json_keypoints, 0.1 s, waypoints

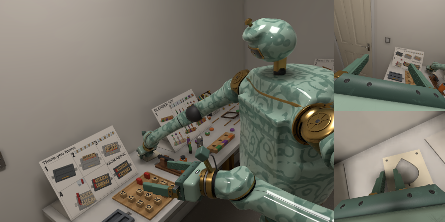R 513 -640 17, 29 -56 -78, -89 -46 0, 23. L 466 193 434, 79 -60 -7, -61 -79 -11, 110. Base. Camera 492 774 837, -10 -93 -37, -98 16 -12
{"right": {"points": [478.1, -572.2, 109.6, 531.9, -629.7, 16.6, 493.9, -649.4, 16.6]}, "left": {"points": [370.4, 265.5, 442.6, 426.2, 141.9, 426.8, 505.2, 244.1, 441.5]}, "base": [0.0, 0.0, 0.000]}

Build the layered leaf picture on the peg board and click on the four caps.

{"right": {"points": [479.2, -571.5, 109.7, 531.1, -630.5, 16.8, 495.2, -648.6, 17.0]}, "left": {"points": [370.0, 265.9, 442.6, 425.8, 142.3, 426.9, 504.8, 244.5, 441.6]}, "base": [0.2, 0.6, 0.001]}
